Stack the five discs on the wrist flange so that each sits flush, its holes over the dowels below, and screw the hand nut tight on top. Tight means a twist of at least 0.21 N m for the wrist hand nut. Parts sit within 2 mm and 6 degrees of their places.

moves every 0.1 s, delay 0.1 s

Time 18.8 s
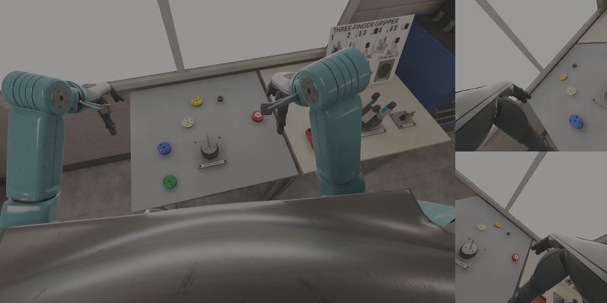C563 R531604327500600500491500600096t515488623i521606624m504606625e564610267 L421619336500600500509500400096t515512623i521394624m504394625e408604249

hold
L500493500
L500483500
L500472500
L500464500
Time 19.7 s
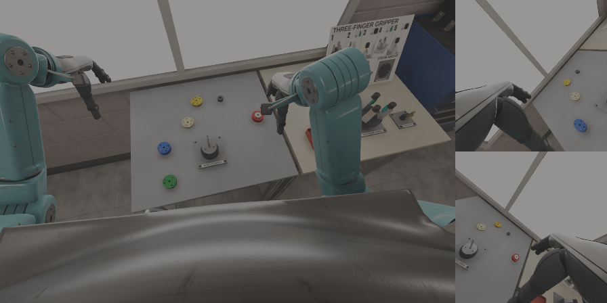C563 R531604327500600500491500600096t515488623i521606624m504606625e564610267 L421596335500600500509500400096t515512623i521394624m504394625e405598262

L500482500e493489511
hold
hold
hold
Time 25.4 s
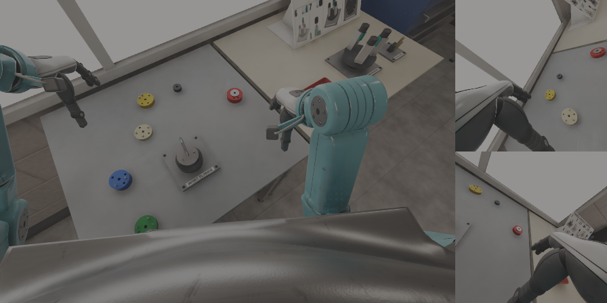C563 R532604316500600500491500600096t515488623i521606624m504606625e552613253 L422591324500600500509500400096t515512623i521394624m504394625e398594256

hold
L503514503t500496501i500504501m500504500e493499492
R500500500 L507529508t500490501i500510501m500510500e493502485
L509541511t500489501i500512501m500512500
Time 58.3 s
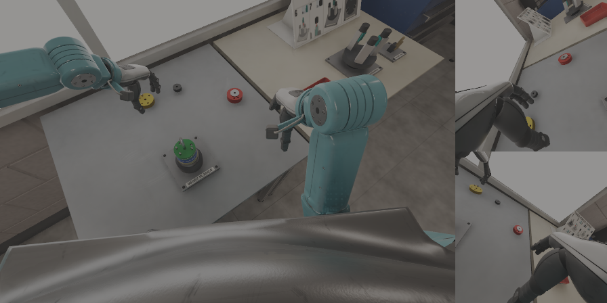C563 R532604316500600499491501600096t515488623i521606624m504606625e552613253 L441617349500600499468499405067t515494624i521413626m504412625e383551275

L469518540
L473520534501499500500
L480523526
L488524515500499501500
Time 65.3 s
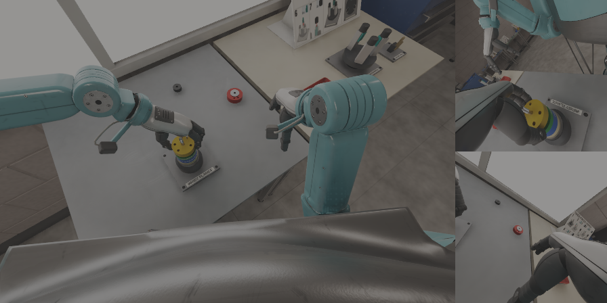C563 R532604316500600499491501600096t515488623i521606624m504606625e552613253 L472617309500600500401500486050t514485624i521419625m503421625e385554276

R489509526t500508501i500492501m500492500e517497520 Lt501494500i500504500m500502500
R484513537t500511501i500489501m500488500e522494529 L501499499t500501500i500499500m500499500
R481514541t500512500i500488500m500488500e523490533 Lt500501500i500499500m500499500
R481515544t500505501i500498500m500499500e522487536 L500497499t500501500i500498500m500498500
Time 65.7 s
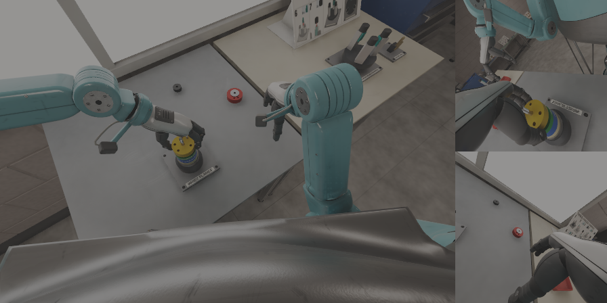C563 R527608327500600499491501600083t515498624i521595626m504596625e559610264 L472617309500600500401500486053t514487625i521417625m503420626e385554276

R481516545t500515501i500491501m500496500e520484537 L500493500t500501500i500498500m500498500
R481516545t500503500i500499500m500499500e517481537 L499481501500497500500t501506500i500495500m500495500
R480515545t500511500i500493500m500495500e513477536 L498469501500493500500i500496500m501496500
R480515545t500495499i500502499m500498500e508475536 L493463503500485500500t501503500i500499500
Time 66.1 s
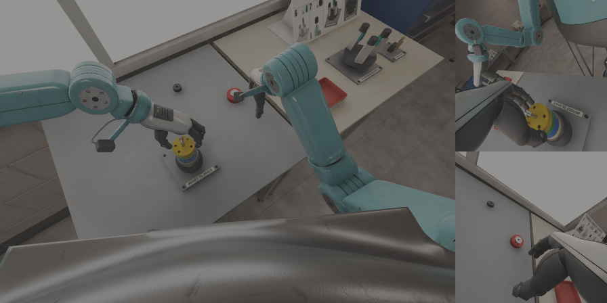C563 R519615346501600499491502600068t515508625i521589626m504592625e566602280 L472612309500600500401500483061t514491625i521413626m503416626e384550276

R480516545e504473535 L485465505500478500500i500502500m501500500
R481516544e495474530 L474473510500474500500
R483515542e484479523 L465482513500472500500
R485518534 L457489516500470500500
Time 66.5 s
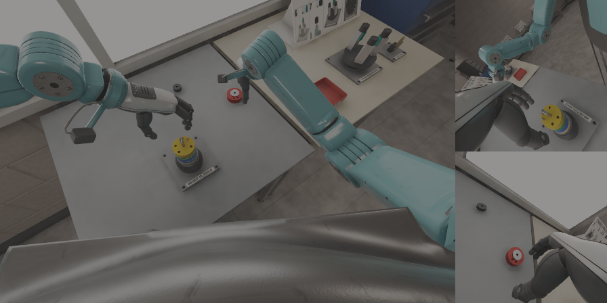C563 R511622364501600498491502600071t515504624i521590625m504590625e563591293 L464599312500600500412500453063t515492625i521414626m504415626e377544267

R488521525 L452493518500467500500
R493522514 L449495519500466500500
R496519506 L449496519500466500500
R498512502 L449496519500466501500
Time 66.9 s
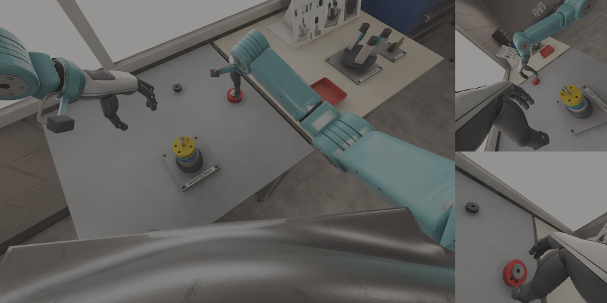C563 R507630373500600499491501600072t515504624i521590625m504590625e558589295 L443596320501600500444501417063t515492625i521414626m504415626e371543255

L449496519499466501500
L451495519500467500500
L455496517500469500500e498495494
L465497513500476501500
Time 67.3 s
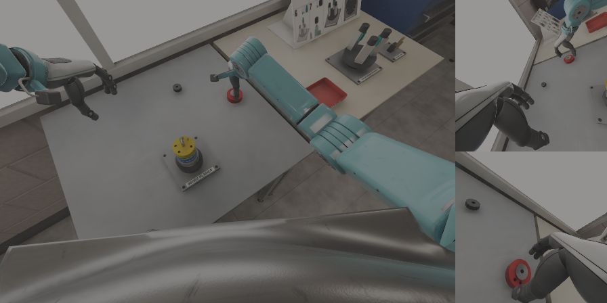C563 R507632374500600499491501600072t515504624i521590625m504590625e557590295 L423594328501600500489500401063t515492625i521414626m504415626e369542250

L476498509500484501500
R500501500 L487499505500491501500
hold
hold
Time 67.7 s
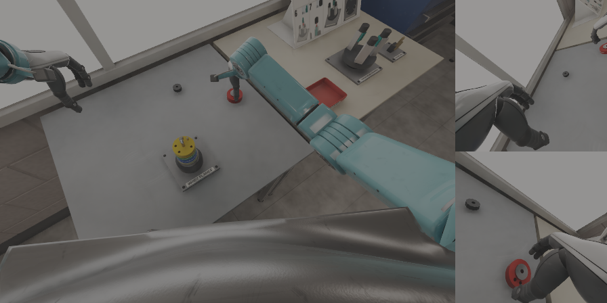C563 R507632374500600499491501600072t515504624i521590625m504590625e557590295 L413593331500600499510499401063t515492625i521414626m504415626e369541250

hold
hold
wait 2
R500511500t500503500i500498500m500499500
R500522500t500507501i500495501m500498500
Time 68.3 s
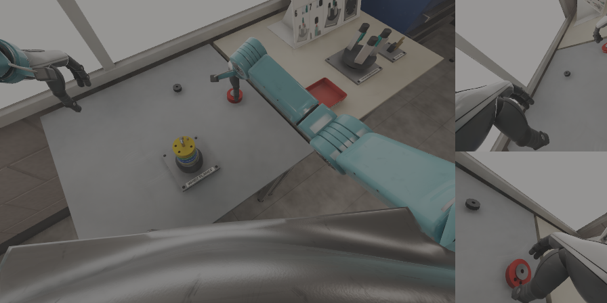C563 R507633374500600499491501600071t515504624i521590625m504590625e557590294 L414593331500600500510500401063t515492625i521414626m504415626e369541250

R500523500t500502500i500498500m500499500
R500515500t500502500i500497500m500498500
R501507500t500506500i500493500m500492500
R501503500t500511500i500489500m500488500
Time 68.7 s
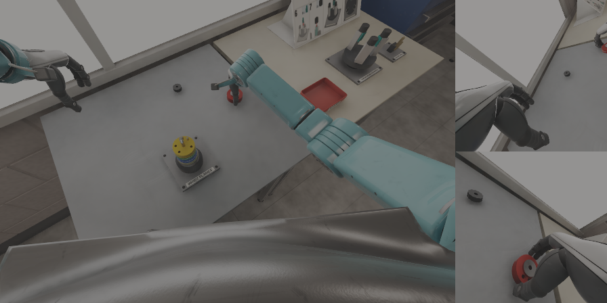C563 R507641374500600499491501600064t515508625i521586625m504588625e556591293 L414593331500600500510500400063t515492625i521414626m504415626e369541250

Rt500499500i500498500m500496500
Rt500506499i500496499
Rt501519497i499489498m500499499
Rt502529494i499482497m500493498
Ri499482497m500492498
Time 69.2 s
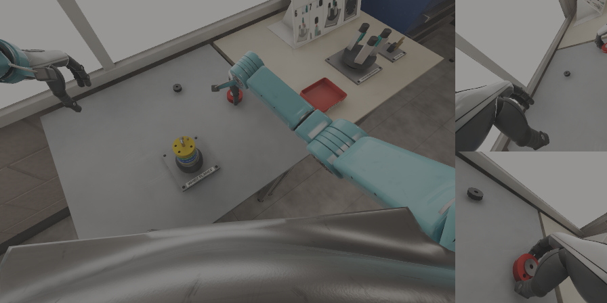C563 R507641374500600499491501600052t515514624i521581625m504581625e556591293 L414593331500600500510500400063t515492625i521414626m504415626e369541250

R500498500500499500500t503529493i500477496m500488498
R499488500500494500500
R499475499500488500500t502529493
R496466493500478500500
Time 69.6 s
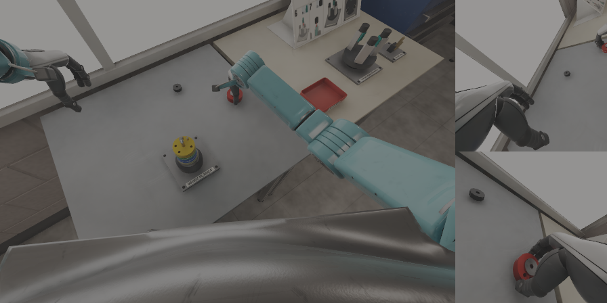C563 R507638374500600499485501599050t515515624i522580625m504580625e558591294 L414593331500600500510500400063t515492625i521414626m504415626e369541250

R492464486500469500500t502528494i498480497m501491498
R488468479500464500500t502527494i498481497
R486474473500462500500t502525495i499482497m501492498e520491506
R484477469499462500500t502524495i499483497e516491506
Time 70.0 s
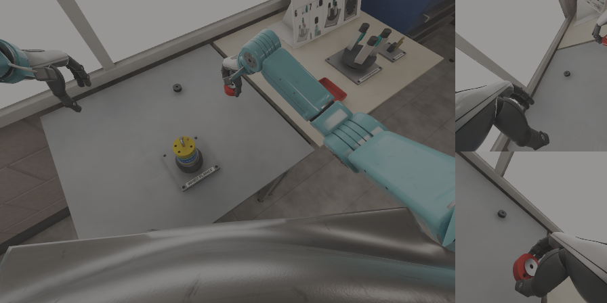C563 R503624367501600500444500583050t515514624i521580625m504580625e567588296 L414593331500600500510500400063t515492625i521414626m504415626e369541250

R483478468499463501500t501523496e509490507
R482479468499463501500m500493499
R482479469499462500500
R482480468499462500500
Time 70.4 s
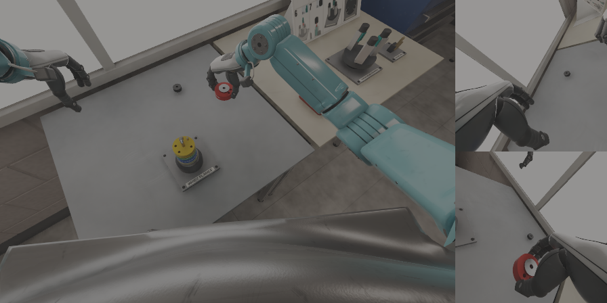C563 R496616354500600500409500542051t515514624i521580625m504580625e569584299 L414593331500600500510500400063t515492625i521414626m504415626e369541250

R482479468499463500500
R482479468499463501500t502525495m501492498
R483480468499462500500
R482480468499462500500
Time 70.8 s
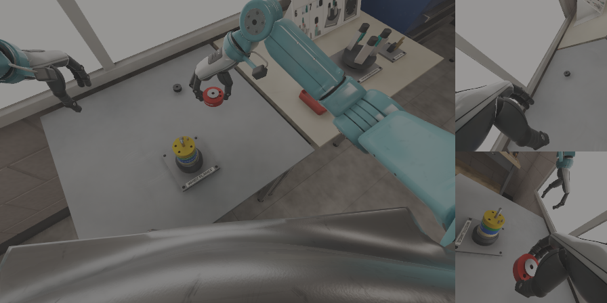C563 R489607341500600500401500490051t515514624i521580625m504580625e563578303 L414593331500600500510500401063t515492625i521414626m504415626e369541250

R482480467500463500500t502526495i499482497
R481483466500463500500e476479510
R481486466499463500500e476474511
R481489466499463500500e475471510
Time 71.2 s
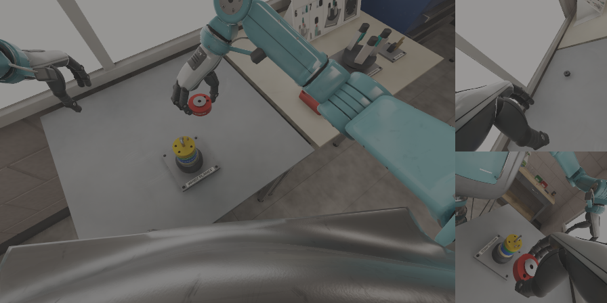C563 R482601328500600501416500445050t515514624i521580625m504579625e556573306 L414593331500600500510500401063t515492625i521414626m504415626e369541250

R481494465499464500500e472474506
R482499467500466500500e471477503
R485503471500470500500e473479501
R490509481500479500500e481485500
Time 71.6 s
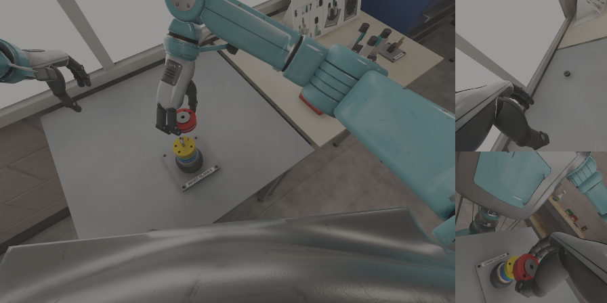C563 R475598314500600500455500410050t515514624i521580625m504579625e545562309 L414593331500600500510500401063t515492625i521414626m504415626e369541250

R495514491500489500500e490491500
R499511497499496500500
hold
R500500500500500500500
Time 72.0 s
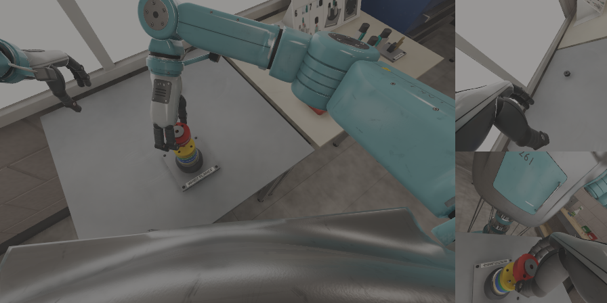C563 R472602309500600499475499403050t515514624i521580625m504579625e539558309 L414593331500600500510500400063t515492625i521414626m504415626e369541250

hold
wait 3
R500501500
R501502499e503497502
R501504499e503495502
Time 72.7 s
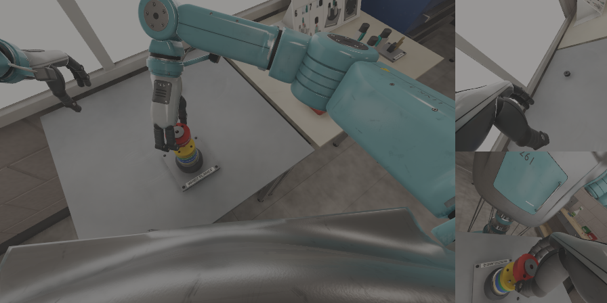C563 R472603309500600500475500403050t515514624i521580625m504579625e540558309 L414593331500600500510500401063t515492625i521414626m504415626e369541250

R501505500e502496501
R500509500e501499500
R500512500e500501500
R500514500e500500500
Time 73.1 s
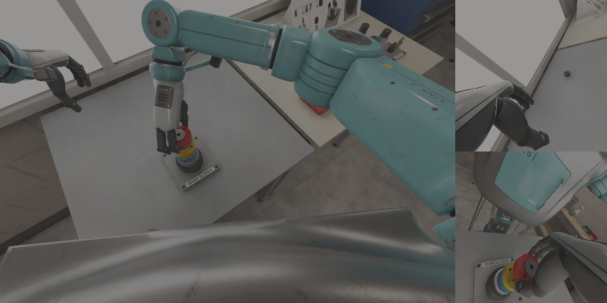C563 R472607309500600500475500403050t515514624i521580625m504579625e540557309 L414593331500600500510500401063t515492625i521414626m504415626e369541250

R500514500e500502499
R500512500e499503499
R500509500
R500507500
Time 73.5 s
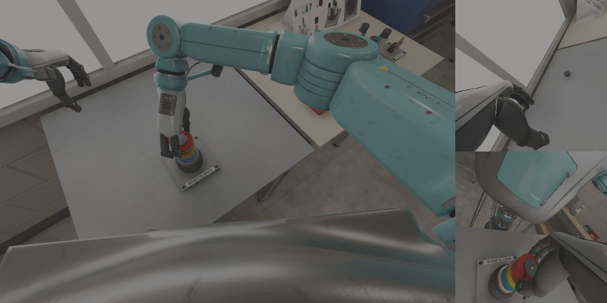C563 R472612309500600500475500403050t515514624i521580625m504579625e540558309 L414593331500600500510500400063t515492625i521414626m504415626e369541250

R500505500
R500503500
Rt503526495
hold
hold
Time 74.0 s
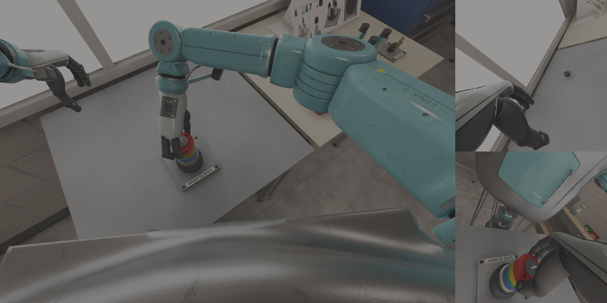C563 R472613309500600500475500403050t515514624i521580625m504579625e540559309 L414593331500600500510500400063t515492625i521414626m504415626e369541250

Rt501513498i499491499m500496499 L509507511t500495500i500505500m500505500
R500500500t499500500i500499500m500499500 L518514523t500490500i500510500
Rt500499500i500501500m500501500 L525520533i500505500m500505500
R500499500t500499500i500502500m500502500 L528522537t500497500i500505500m500505500
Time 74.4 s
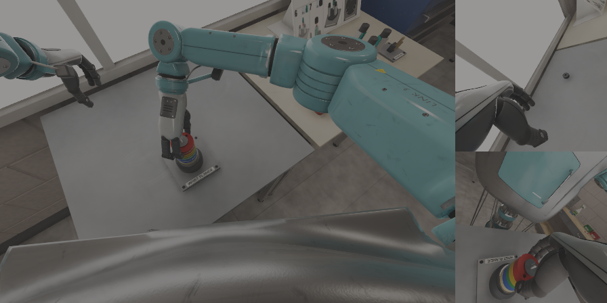C563 R472613309500600500475500403053t515512624i522581625m504580625e540559309 L418597337500600499510499401050t515486625i521421626m504419626e371543256

R500497500t500499500i500502500m500502500 L530523538t500501500i500501500m500502500
R500493500500501500500t500498500i500503500m500503500 L531523539t500495499i500506499m500502499e529510540
R501482500500503500500t500495500i500504500m500504500 L531523539t500499500i500502500m500502500
R503472500500505500500t500497500i500502500 L530523539t500496500i500503500m500503500
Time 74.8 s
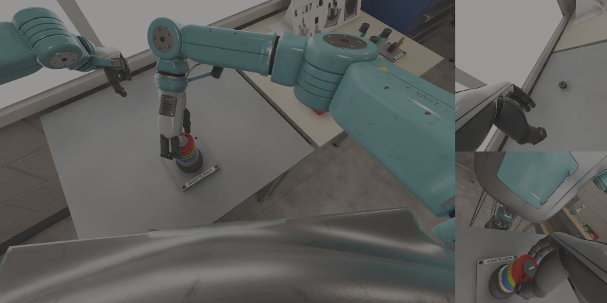C563 R472611309500600500474500403058t515510624i522584625m504583625e540558309 L431607353500600499510499401043t515482624i521426625m504423625e382547274

R509471502500510500500 L530524539t500500501i500499500m500502500
R518478504500515500500 L530524539t500500499
R532486507500521500500e552496508 L531523539t500501500
R544492509499525500500e565498504 L530523538
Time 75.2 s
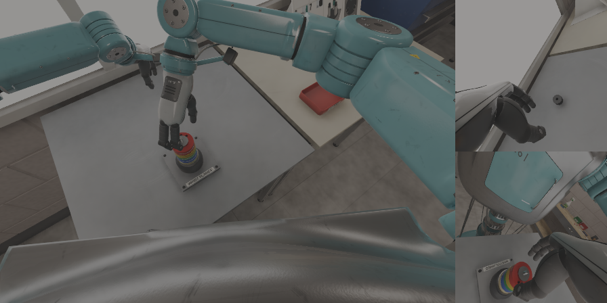C563 R480600310500600501454501411062t515508624i522585625m504585625e555554313 L445618371500600499510499401041t515481624i521425625m504425625e403555291

R551494510499528500500e573499497 L525525532
R554495510499530500500e575498489 L518527524
R556495510500531500500e575496481 L510526514
R556495511500531500500e570495475 L505522507
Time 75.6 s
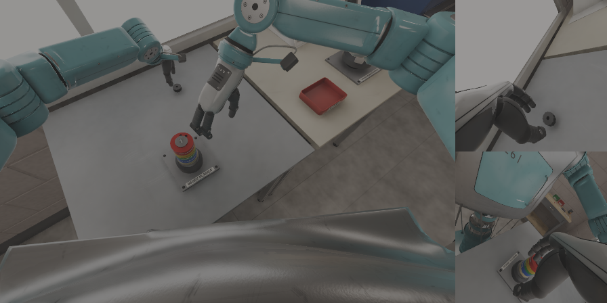C563 R502598315500600500421500439062t515508624i522585625m504585625e586553309 L453628382500600499510499401042t515482625i521425625m504425625e420561297

R556495511499531500500e565493469 L501513503
R556495511499532500500
R556495511500531500500
R555495511500531500500
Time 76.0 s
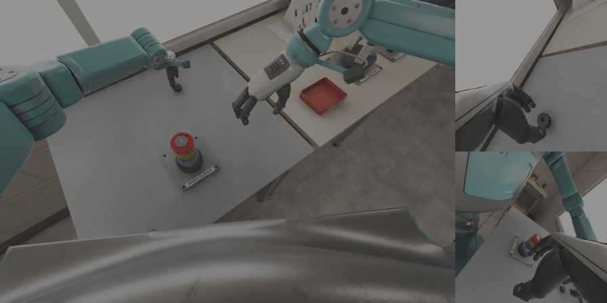C563 R526595319500600500402500481062t515508624i522585625m504585625e612549294 L454632383500600499510499400042t515482625i521425625m504425625e422562297

R554495510499530500500
R550496509499528499500
R540496508500522499500
R527497506500515499500
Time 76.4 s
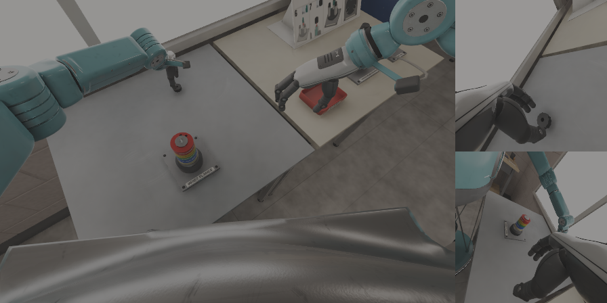C563 R546593323500600500402500520062t515508624i522585625m504585625e626546277 L454632383500600500510500400042t515482625i521425625m504425625e422562297

R514499503500508500500
hold
hold
hold
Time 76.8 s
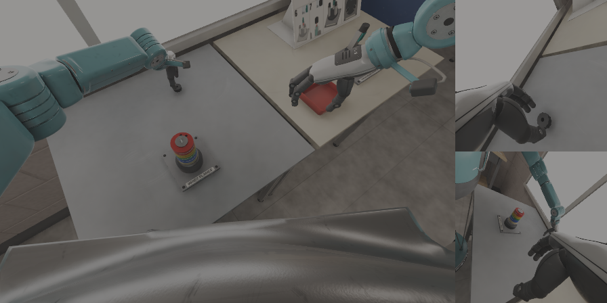C563 R550593324500600500404500527062t515508624i522585625m504585625e628545273 L454632383500600500510500401042t515482625i521425625m504425625e422562297

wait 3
L500511500t500498500
L500521500t500492499i500504500m500502500
L501521500t500498500i500501500m500501500
L500514500t500492499i500505500m500503500
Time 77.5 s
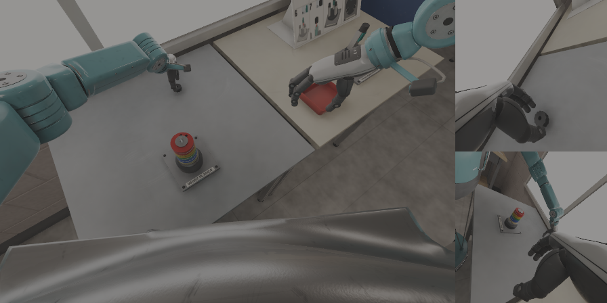C563 R550593324500600500404500527062t515508624i522585625m504585625e628545273 L454637383500600499510499401036t515478624i521427625m504426625e425566296

L500508500t500499500i500501500
Lt500497500i500504500m500507500
Lt500497500i500504500m500505500
Li500504500m500505500
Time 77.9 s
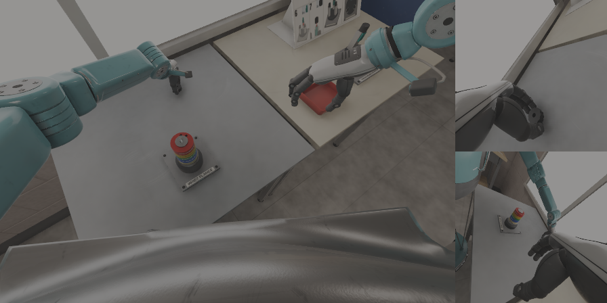C563 R550593324500600500404500527062t515508624i522585625m504585625e628545273 L454640383500600500510500401029t515475624i521430625m504431625e427567296

L500500500t500501500i499500500
L500498500t501489497i499507498m500503499
L500488500500499500500t502478493i499514496m500506497
L501475498500497500500t503472490i500518494m500508496e486485502
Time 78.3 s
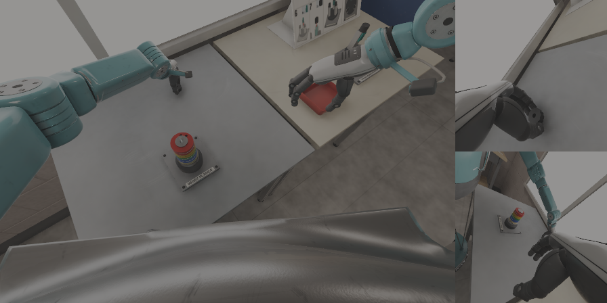C563 R550593324500600500404500527062t515508624i522585625m504585625e628545273 L454640383500600500510500400026t515474624i521431625m504434625e426567296

L502466491500494500500i500519494m500508497e478480501
L504464481500491500500t503474491m500508497e474480499
L507466469500489500500i498519494
L510470460500489500500
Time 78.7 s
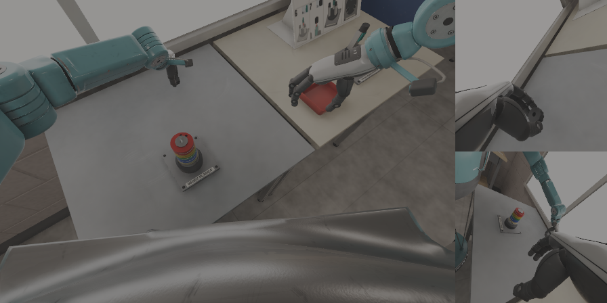C563 R550593324500600500404500527062t515508624i522585625m504585625e628545273 L455625377500600500520500402022t515471623i522432625m504436624e415558296

L512473454499488500500
L512473453499488500500t503476491m501506498e486489496
L513473452499488500500e491489498
L512474452499487500500t503477492i499518494e495491500
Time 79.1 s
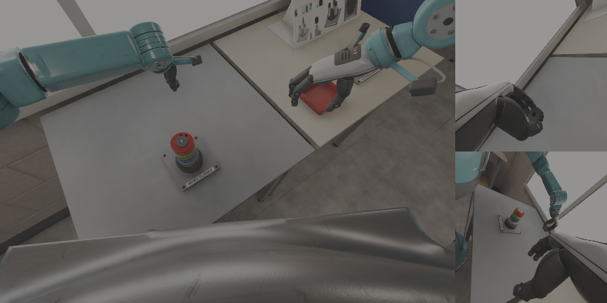C563 R550593324500600500404500527062t515508624i522585625m504585625e628545273 L460614358500600501536501407022t515471623i521432625m504436624e408554294

L512474452499487500500t503478493i499518495e500493502
L513474452499487500500e504494503
L514475451499488500500i499517495m501505499e509489506
L514478450498488500500e513479509
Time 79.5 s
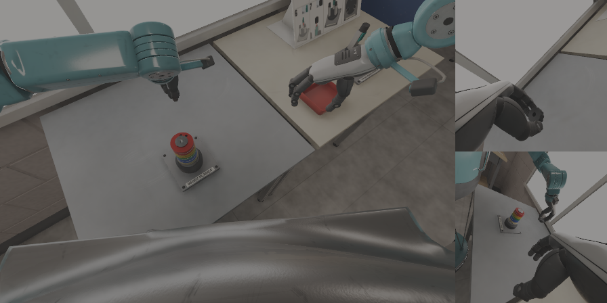C563 R550593324500600500404500527062t515508624i522585625m504585625e628545273 L465603338501600501553501415022t515471624i521432625m504436624e408551295

L513485449498488501500t503480493i499516495e517473511
L513490450498488501500t502481494e522472511
L512497456499489501500i499515495m500505498e523476510
L510503465499491500500t502482494e522481508
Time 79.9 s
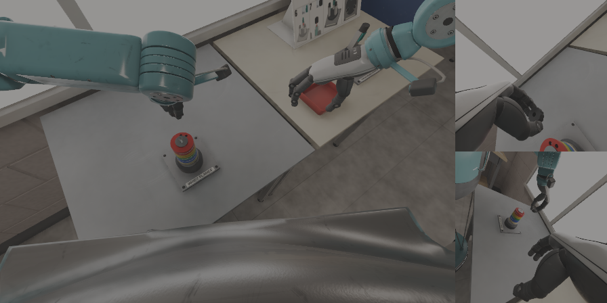C563 R550593324500600500404500527062t515508624i522585625m504585625e628545273 L470597318500600501566500425022t515471624i521432625m504436625e416540299

L506511478499494500500e517488505
L503515489e512492503
L501511495499499500500t502482495i499514496m501503499e506496502
Lt502485496i499512497
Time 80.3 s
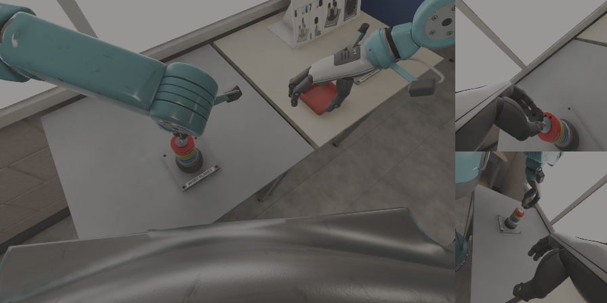C563 R550594324500600500404500527062t515508624i522585625m504585625e628545274 L472601310500600501571500430023t515472624i521432625m504436625e421537300

L500500500499500500500
hold
hold
hold
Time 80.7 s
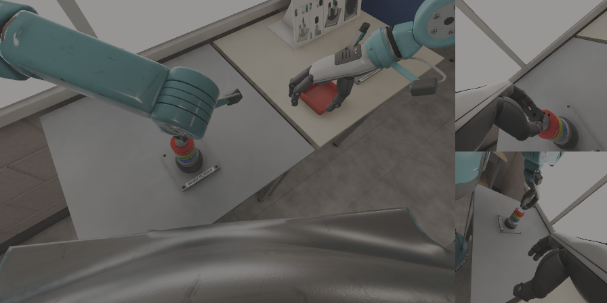C563 R550593324500600500404500527062t515508624i522585625m504585625e628545273 L472601309500600500571500430023t515472624i521432625m504436625e421536300

hold
L500500499
L499500497e501495500
L499502496e503493500
L500504498e503495500
L500505499e503498500
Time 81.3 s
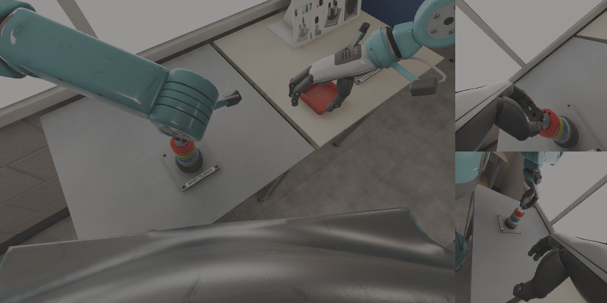C563 R550593324500600500404500527062t515508624i522585625m504585625e628545273 L472602308500600500571500430023t515472624i521432625m504436625e422534300

L500506500e501499501
Re500498500 L500506500e503499501
L500506500e504499500
L500505500e503498500
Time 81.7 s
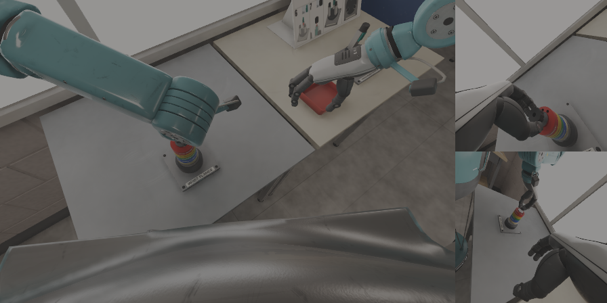C563 R550593324500600500404500527062t515508624i522585625m504585625e628544273 L472604308500600500571500430023t515472624i521432625m504436625e423534300

L500506500e501498501
L500504500i499513496m500503499
L500500500t502481494i499514496
Lt502480494i499515496m500504499
